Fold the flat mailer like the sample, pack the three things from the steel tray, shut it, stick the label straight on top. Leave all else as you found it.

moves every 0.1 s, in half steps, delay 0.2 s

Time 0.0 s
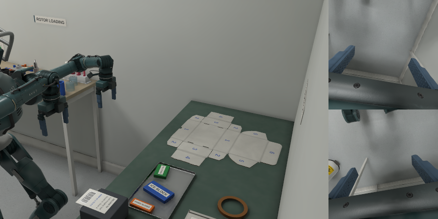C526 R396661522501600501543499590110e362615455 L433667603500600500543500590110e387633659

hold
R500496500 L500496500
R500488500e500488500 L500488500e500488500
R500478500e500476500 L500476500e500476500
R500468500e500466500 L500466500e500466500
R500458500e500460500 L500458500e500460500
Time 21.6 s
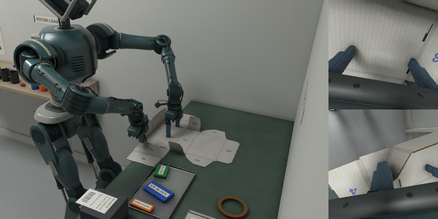C526 R485691552513595530539468586000e436608481 L519697588500600499541501591109e502601648

R530502552502500499500
R520502553506500498500
R510502535506500498500
R506502513
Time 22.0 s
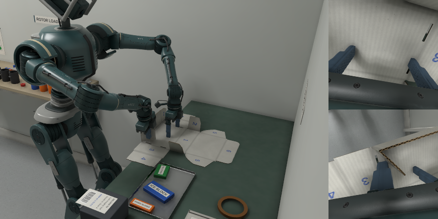C526 R491691563513594530538467586000e442611490 L519697588500600499541501591109e502601648

hold
hold
hold
hold
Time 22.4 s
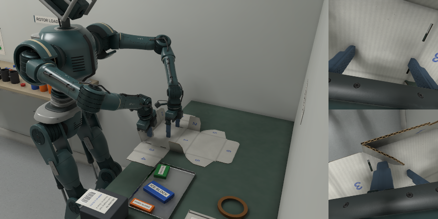C526 R491691564514594531538466586000e443612491 L519697588500600499541501591109e502601648

R502504499
hold
R501506498
Re502494501
hold
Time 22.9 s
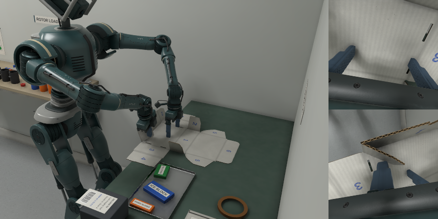C526 R491691564514594531538466586000e442612491 L519697588500600499541501591109e502601648

R504502501
hold
R498502478504500499500
R488502439509500495500
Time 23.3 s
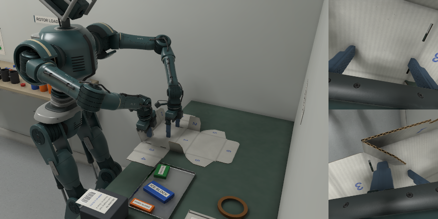C526 R491692564514594531538466586000e443611491 L519697588500600499541501591109e502601648

R470504413511500495500
R455504411510500497500e426494419
R448506415508500498500e422490427
R447508413506500498500e418490434
